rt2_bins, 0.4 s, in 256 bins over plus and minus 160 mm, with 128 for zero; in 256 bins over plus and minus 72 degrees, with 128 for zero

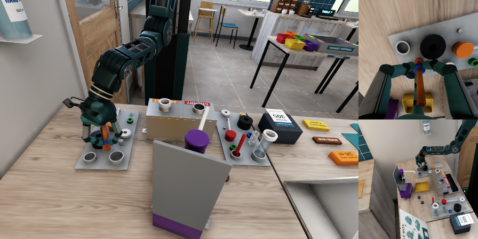R 467 -225 71, 0 -2 -100, -68 74 -1, 21, tips 0 -16 150, 17 10 151, -17 10 152. Base. Camera 899 -80 505, -77 15 -62, 12 99 10

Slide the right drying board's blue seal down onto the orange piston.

0 120 141 105 128 128 128 245 128 128 128 128 129 128 129 129 128 128 128 128
